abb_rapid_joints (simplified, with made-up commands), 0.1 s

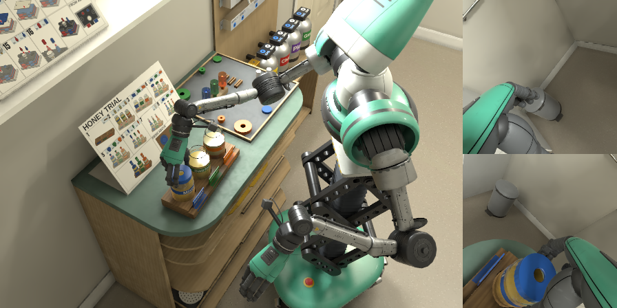R joints 53 0 -35 63 -133 75 146, 578 54 940, 1 -1 -100, 41 91 0, 81, tips 15 -1 124, 24 95 125, 6 95 125, -10 40 65, -21 39 59. L joints -24 40 34 133 29 -87 38, 350 454 970, -1 1 -100, -82 -57 0, 96, tips 15 12 123, 21 -106 124, 4 -106 125, -12 -107 122, -28 -104 102. Torso joints 319. Base. Camera 448 1001 2083, -3 -67 -74, -100 5 -1
T_ROB_R: MoveAbsJ [53.3,0.0,-34.8,62.9,-133.1,74.5,146.0], v10, fine, tool0;
T_ROB_R: g_MoveTo 80.6;
T_ROB_R: Set_thumb [15.4,-1.1,124.4];
T_ROB_R: Set_index [23.8,94.5,125.4];
T_ROB_R: Set_middle [5.9,94.5,125.2];
T_ROB_R: Set_ring [-10.3,40.4,65.2];
T_ROB_R: Set_little [-21.4,39.3,58.8];
T_ROB_L: MoveAbsJ [-23.6,40.4,34.1,132.7,29.1,-86.9,37.5], v10, fine, tool0;
T_ROB_L: g_MoveTo 96.0;
T_ROB_L: Set_thumb [15.1,12.0,123.1];
T_ROB_L: Set_index [21.1,-105.7,124.2];
T_ROB_L: Set_middle [4.0,-106.2,125.3];
T_ROB_L: Set_ring [-12.5,-106.9,121.5];
T_ROB_L: Set_little [-28.1,-104.4,102.2];
Set_torso [318.7];
Set_base [0.0,0.0,0.0];

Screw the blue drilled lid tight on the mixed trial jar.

T_ROB_R: MoveAbsJ [61.7,-1.4,-38.3,48.4,-118.0,77.6,123.9], v600, fine, tool0;
T_ROB_R: g_MoveTo 79.9;
T_ROB_R: Set_thumb [15.8,-1.3,124.3];
T_ROB_R: Set_index [23.8,94.3,125.4];
T_ROB_R: Set_middle [5.4,94.8,125.2];
T_ROB_R: Set_ring [-10.3,40.2,66.0];
T_ROB_R: Set_little [-20.9,39.5,59.6];
T_ROB_L: MoveAbsJ [-23.6,40.4,34.2,132.8,29.2,-86.9,37.5], v10, fine, tool0;
Set_base [0.1,0.0,0.0];
